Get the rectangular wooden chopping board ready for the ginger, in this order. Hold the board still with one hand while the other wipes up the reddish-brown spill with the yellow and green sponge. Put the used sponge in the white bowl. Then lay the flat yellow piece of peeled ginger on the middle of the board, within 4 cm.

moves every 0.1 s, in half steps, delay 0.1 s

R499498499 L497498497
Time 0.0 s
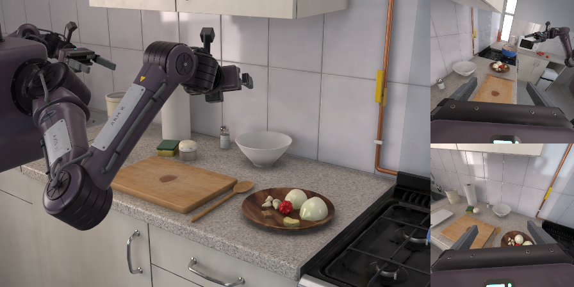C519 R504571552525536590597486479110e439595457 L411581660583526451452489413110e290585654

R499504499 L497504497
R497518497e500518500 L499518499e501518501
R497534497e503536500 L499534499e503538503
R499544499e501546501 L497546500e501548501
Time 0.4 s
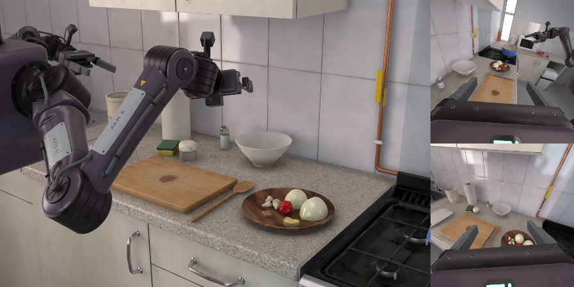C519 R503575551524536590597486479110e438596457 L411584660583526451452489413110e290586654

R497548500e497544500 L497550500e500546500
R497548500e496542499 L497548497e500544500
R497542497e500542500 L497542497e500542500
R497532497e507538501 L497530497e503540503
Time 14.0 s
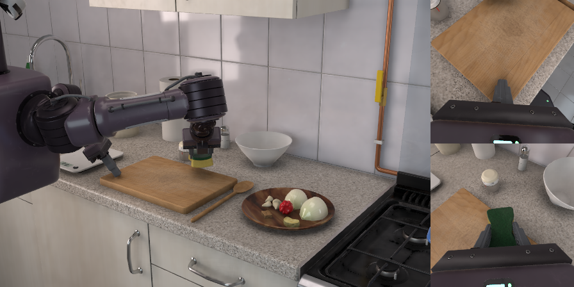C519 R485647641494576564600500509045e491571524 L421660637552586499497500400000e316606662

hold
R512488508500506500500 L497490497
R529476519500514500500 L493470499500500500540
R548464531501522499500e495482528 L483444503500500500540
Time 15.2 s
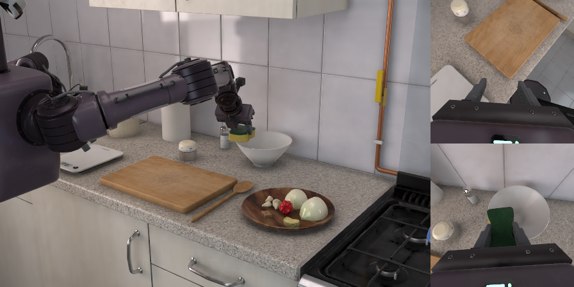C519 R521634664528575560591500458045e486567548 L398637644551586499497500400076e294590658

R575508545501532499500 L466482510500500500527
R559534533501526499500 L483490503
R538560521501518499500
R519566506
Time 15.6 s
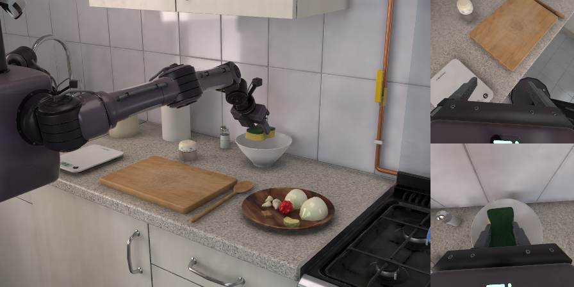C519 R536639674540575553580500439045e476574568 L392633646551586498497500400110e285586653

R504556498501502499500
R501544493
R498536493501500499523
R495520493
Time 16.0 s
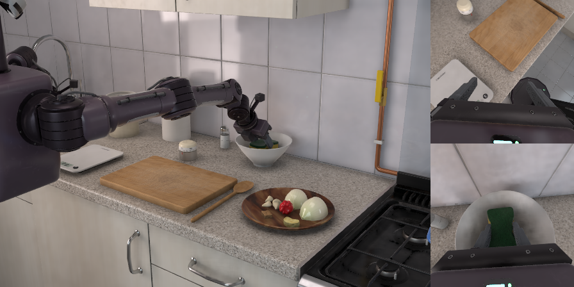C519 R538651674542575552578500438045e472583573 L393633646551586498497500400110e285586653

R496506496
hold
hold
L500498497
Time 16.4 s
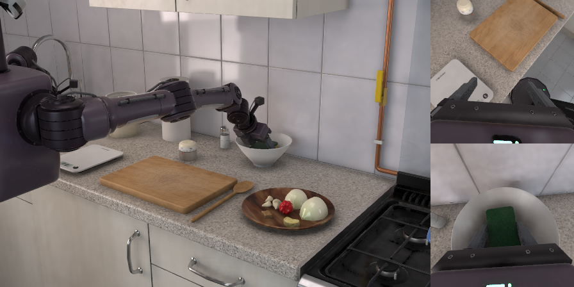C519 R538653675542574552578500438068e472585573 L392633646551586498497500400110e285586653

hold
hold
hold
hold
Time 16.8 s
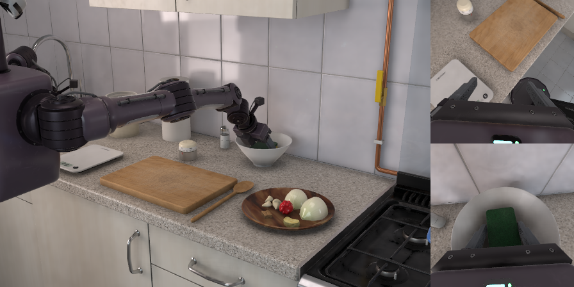C519 R538653675542574552578500438068e472585573 L393633646551586498497500400110e285586653

R497498492
R495498490
R497496492
hold
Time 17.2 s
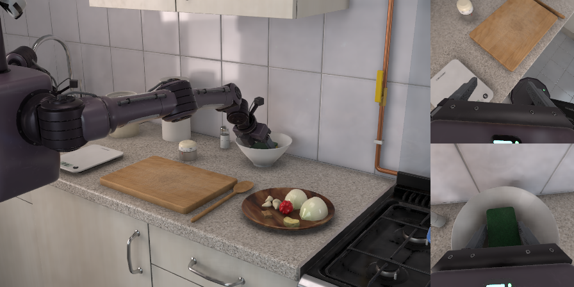C519 R537653674542574552578500438068e473584572 L393633646551586498497500400110e285586653

hold
R498494493
R495478490
R497456486
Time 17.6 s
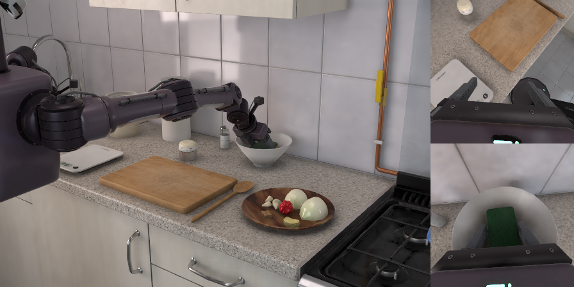C519 R537652674542574552578500438068e473584572 L393633646551586498497500400110e285586653

R498432479
R500422467500496500500e520444467
R503438440497490500500e533448441
R505464412496486502500e545464413
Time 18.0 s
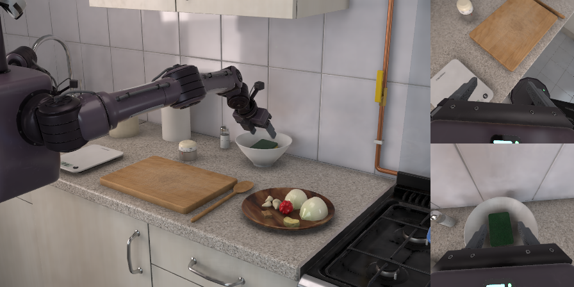C519 R537638669541574553580499440068e478574565 L392633646551586498497500400110e285586653

R507486398497484503500e544476399
R509500394497482503500
R509506394496480502500
R506506396496480502500
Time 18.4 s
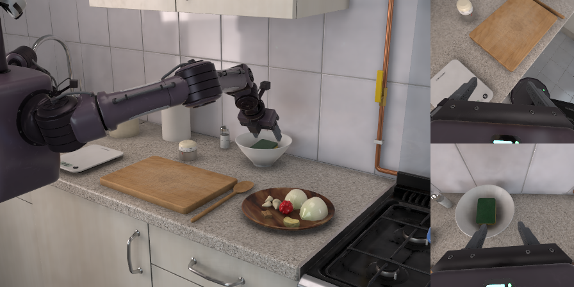C519 R539635646533576556586499450068e488567541 L393633646551586498497500400110e285586653

R506504396494480503500
R506504396494480503500
R506504396496480502500
R507506395496480502500
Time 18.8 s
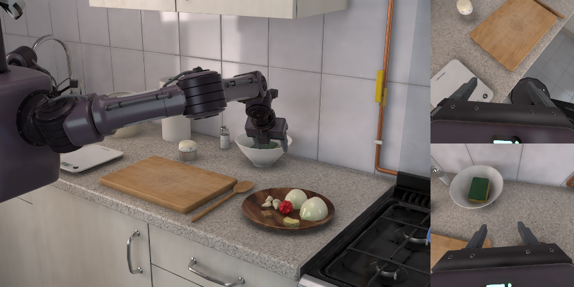C519 R540636624524578558593499464068e490567519 L393633646551586498497500400110e285586653

R507504395496480502500e491524427
R506502394494482503500
R504502395494482503500
R506504396496480502500
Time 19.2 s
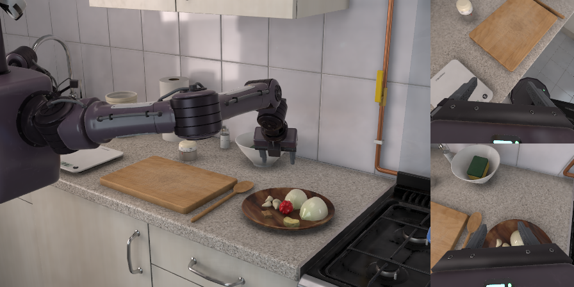C519 R542637600514580558597499477068e488572501 L393633646551586498497500400110e285587653

R506504396496480502500
R507504395494482500500
R507508398494484500500
R505514404496484502500
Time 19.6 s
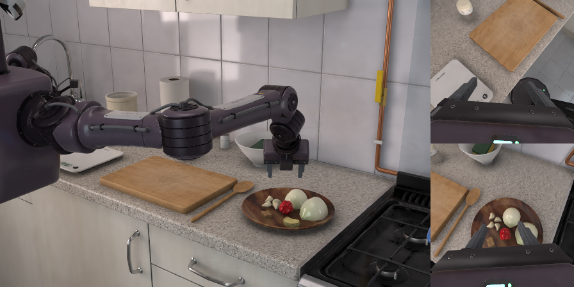C519 R543639577505582557600499492068e483577488 L393633646551586498497500400110e285587653

R504520416497488503500
R504524430496494502500
R504524449497496500500
R502520466
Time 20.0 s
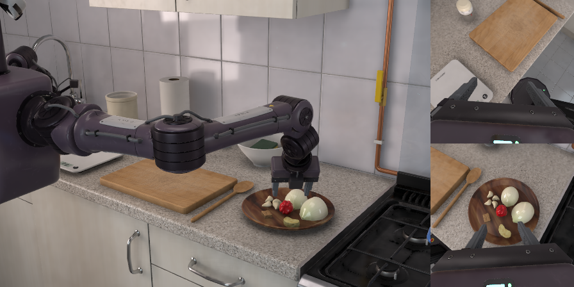C519 R544644560500583555600500500068e480581483 L393633646551586499497500400110e285587653

R499512480
hold
hold
hold
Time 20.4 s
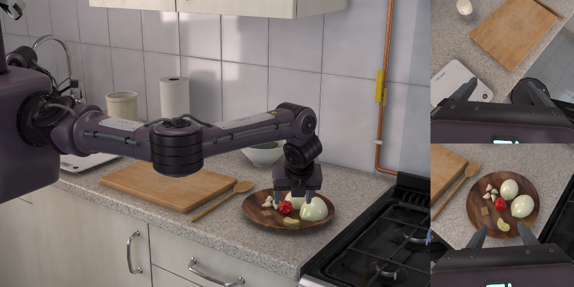C519 R545646557500583555600500500068e480582481 L393633646551586499497500400110e285587653

hold
hold
R497496503
R496496504
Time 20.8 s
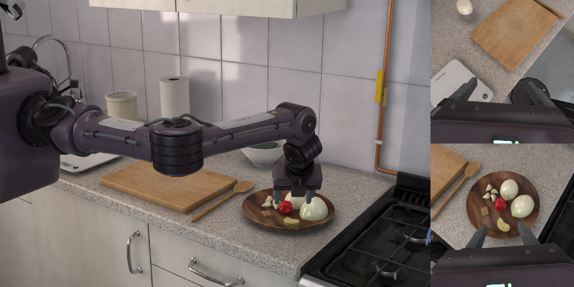C519 R545646557500583555600500500068e480582481 L393633646551586499497500400110e285587653

hold
hold
R497500500500502500490
R494510503
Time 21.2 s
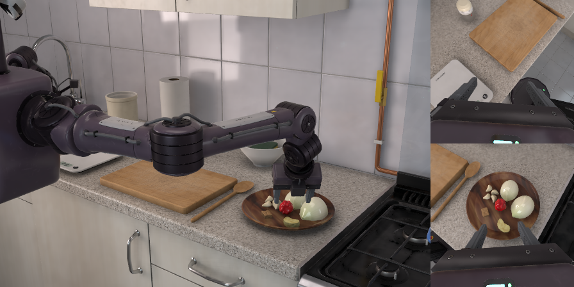C519 R545646557500583555600500500068e480582481 L393633646551586499497500400110e285587653

R495524506500502500500
R496540510500504500500
R498548511501506499500
R498542509501506499500
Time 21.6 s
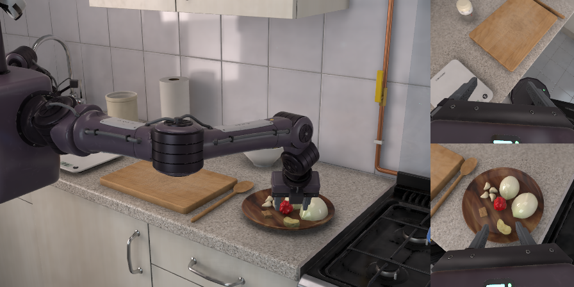C519 R544653559501584555600501498058e480582482 L393633646551586499497500400110e285587653

R496534504
R497526503
R497522503
R497512500
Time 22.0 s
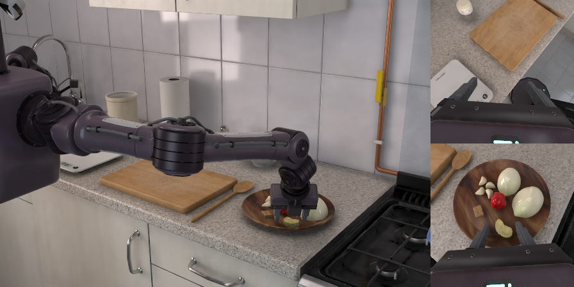C519 R545661561502583555600500495058e480583482 L393633646551586499497500400110e285587653

hold
hold
R497496500500500500461
hold
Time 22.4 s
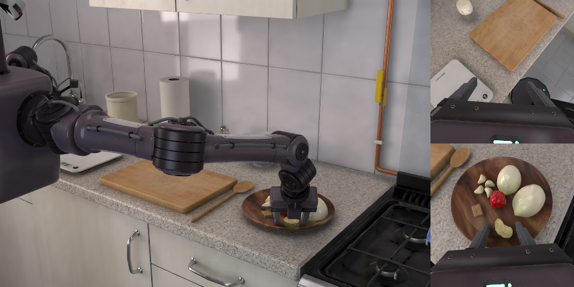C519 R545662561502583555600500495058e480583483 L393633646551586499497500400110e285587653

R497498500
hold
hold
hold
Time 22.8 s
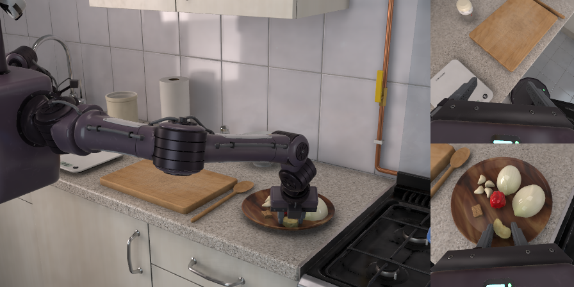C519 R545662561502583555600500495038e481583483 L393633646551586499497500400110e285587653

hold
hold
R494476500
R490450502
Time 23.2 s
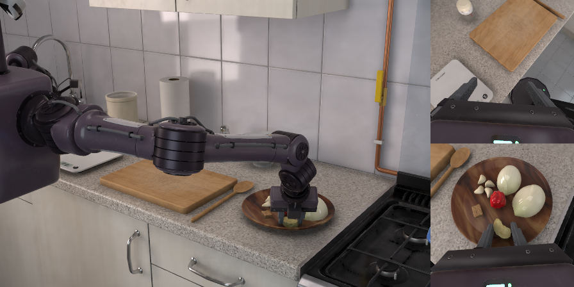C519 R544662561502583555600501495038e481583483 L393633646551586499497500400110e285587653

R485426508
R474416517
R452434537
R430462558
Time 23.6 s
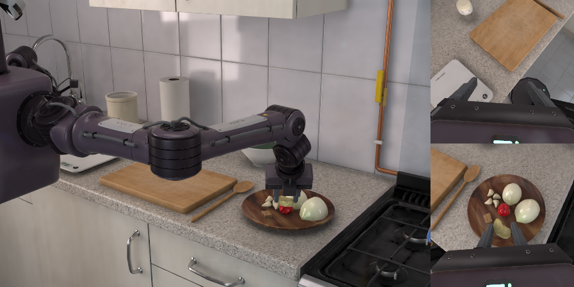C519 R540646564503583556600500495038e479583480 L393633646551586499497500400110e285587653

R418482568
R415494568
R415498568
R414498570
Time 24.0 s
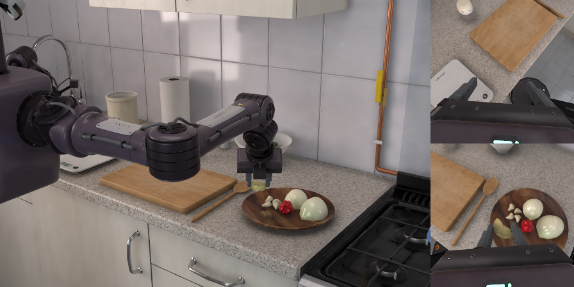C519 R523643579503584555600500495038e478583479 L393633646551586498497500400110e285587653

R415498568
R415500568
R416498570
R415498568
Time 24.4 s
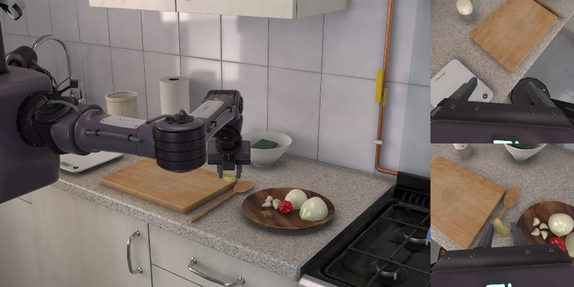C519 R504644595502584555600500495037e481581484 L393633646551586499497500400110e285587653

R415498568e526472560
R415498568e527470568
R415498568e524468577
R415500568
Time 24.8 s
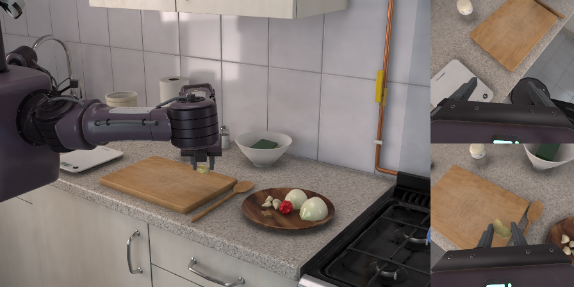C519 R486643611502583555600500495037e487575496 L393633646551586499497500400110e285586653

R418500568
R418504565
R424518558
R437532551e498492591
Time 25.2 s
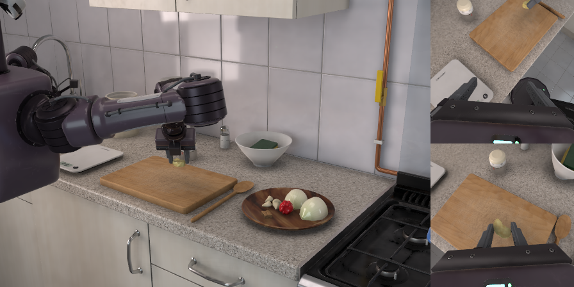C519 R468645626502583555600500495037e490570516 L393633646551586499497500400110e285586653

R457542534e498506564
R477548516e500520538
R492544503e501520520
R499532499501500499524
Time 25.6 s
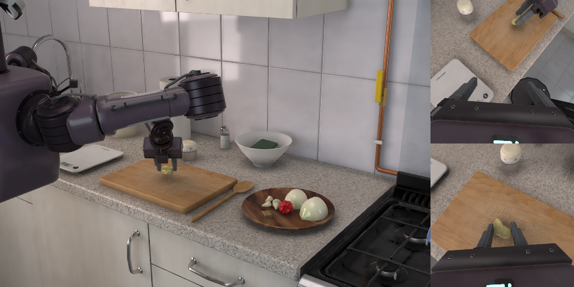C519 R459655633502583555600500495037e490571531 L392633646551586498497500400110e285586653

R500514497
hold
R500500497
R500500497
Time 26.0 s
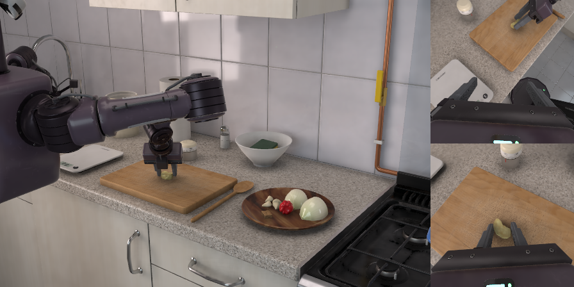C519 R459658633503583555600500495042e490573532 L393633646551586498497500400110e285586653

hold
hold
hold
hold
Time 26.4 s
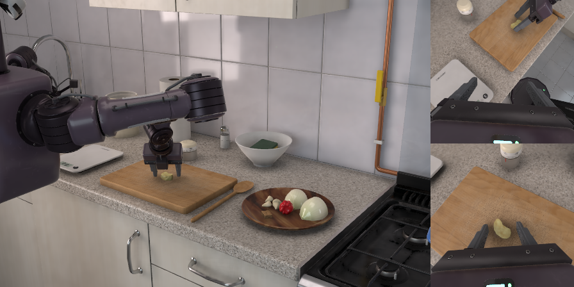C519 R459658633503583555600500495061e490573532 L393633646551586498497500400110e285586653

hold
R501500496
hold
hold
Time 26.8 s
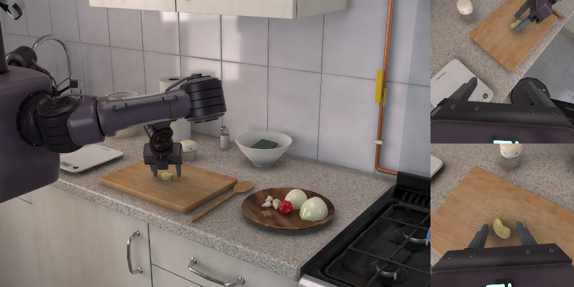C519 R460658633503583555600500495061e491573532 L393633646551586498497500400110e285587653

hold
R498480496
R498458490500500500540
R498440476500500500540
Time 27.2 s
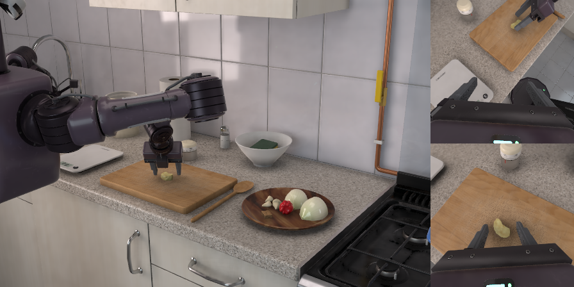C519 R460655632503583555600500495061e491573532 L393633646551586498497500400110e285587653

R500430462500500500540
R502432442500500500540
R504438428500500500531
R506448423
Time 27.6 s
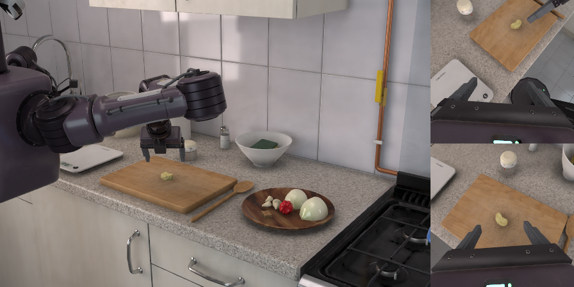C519 R460641622503583556600499495101e490568521 L392633646551586498497500400110e285586653

R504458428
R502470445
R502478466
R499490483
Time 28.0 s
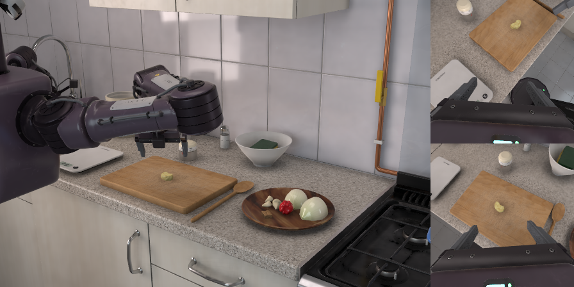C519 R461632609503583556600500495110e488570503 L393633646551586499497500400110e285587653

R500496494
hold
hold
hold
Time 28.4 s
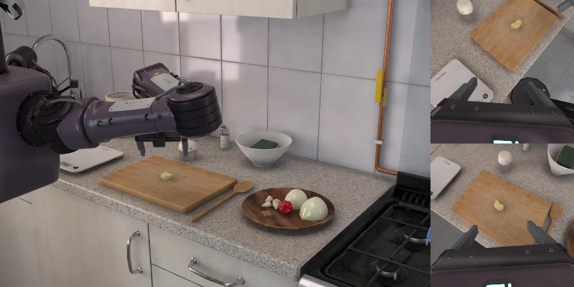C519 R461632608503583555600500495110e488570501 L393633646551586498497500400110e285587653

hold
hold
hold
hold
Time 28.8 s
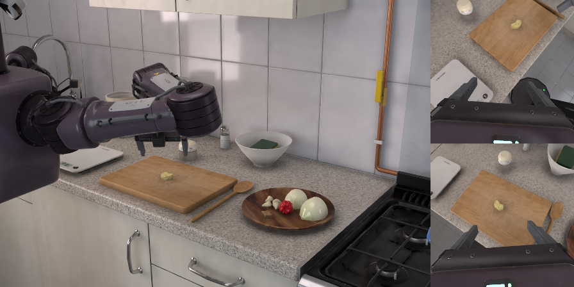C519 R461632608503583555600500495110e488570501 L393633646551586498497500400110e285587653

hold
hold
hold
hold
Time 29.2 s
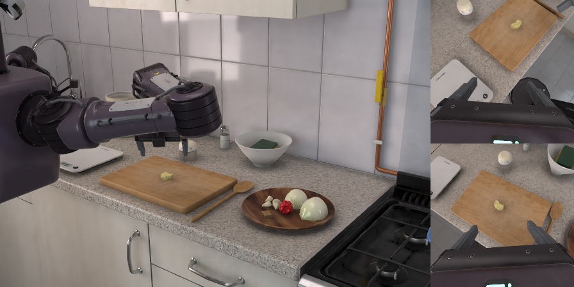C519 R461632608503583555600500495110e488570501 L393633646551586498497500400110e285587653

hold
hold
hold
hold
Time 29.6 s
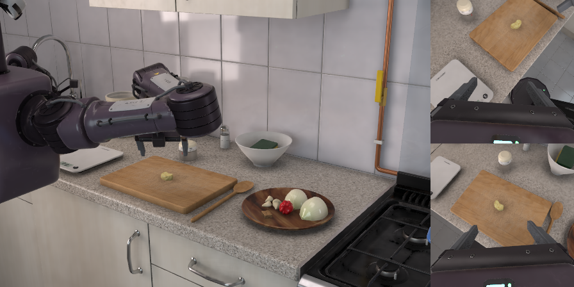C519 R461632608503583555600500495110e488570501 L393633646551586498497500400110e285587653

done
